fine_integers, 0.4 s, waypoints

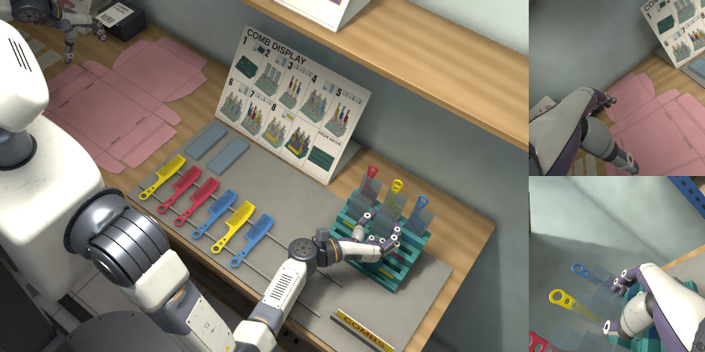R 595 -476 157, 100 0 2, 1 -100 -3, 46, tips 15 11 125, 23 72 125, 7 73 125, -10 42 56, -22 41 52. L 468 391 294, 0 0 -100, -100 0 0, 96, tips 15 12 123, 21 -106 124, 4 -106 125, -13 -107 122, -28 -104 102. Camera -146 -618 1272, 48 33 -81, 61 -79 4
59457,-47649,15682,-21833,300,-22216,4645,1484,1106,12457,2348,7249,12547,652,7253,12498,-1040,4211,5643,-2194,4144,5157,46806,39121,29413,22218,-22208,-2,9600,1506,1196,12309,2111,-10564,12424,397,-10617,12530,-1255,-10691,12154,-2813,-10437,10222

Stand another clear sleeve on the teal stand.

59458,-47443,14603,-21923,103,-22301,3196,1523,2586,12338,2285,6473,12432,636,6592,12315,-1060,4231,5632,-2123,4065,5216,46806,39123,29413,22221,-22209,-4,9600,1503,1195,12310,2112,-10563,12425,397,-10616,12531,-1257,-10692,12153,-2814,-10437,10222
